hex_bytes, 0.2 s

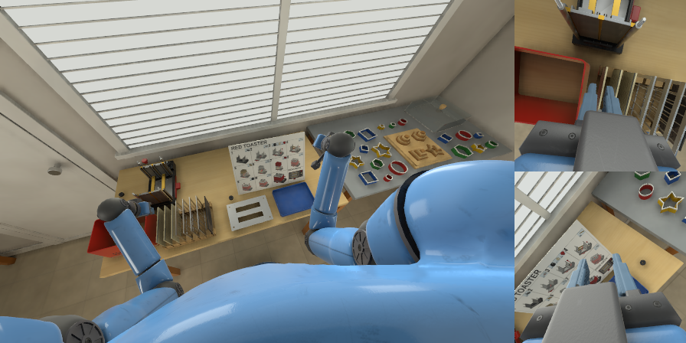R 274 544 506, 11 73 68, 92 19 -35, 40. L -480 727 278, -10 94 32, 96 1 28, 15. Base. Camera 914, 0 83 56, 100 0 0

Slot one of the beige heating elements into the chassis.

80080080080080080092560984B7D07F67557FDD78800800800
